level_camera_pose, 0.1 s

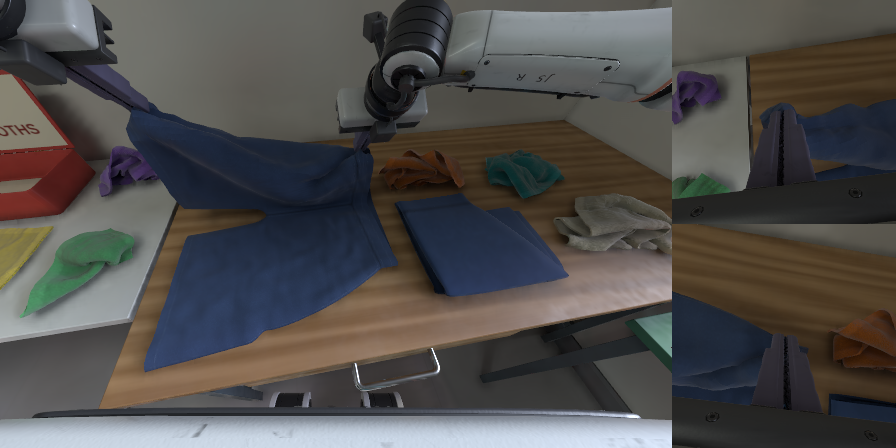R 52 260 445, -11 77 62, 99 0 17, 3. L -320 149 379, -11 75 66, 99 0 17, 2. Base. Head 0 50. Camera 1222, 0 77 64, 100 0 0
R513565361489577562599500517003 L420537345489575566599500517002 B500500500 E500500

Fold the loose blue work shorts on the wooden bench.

R514565364490577563599500516003 L421537348490575566599500516002 B491500504
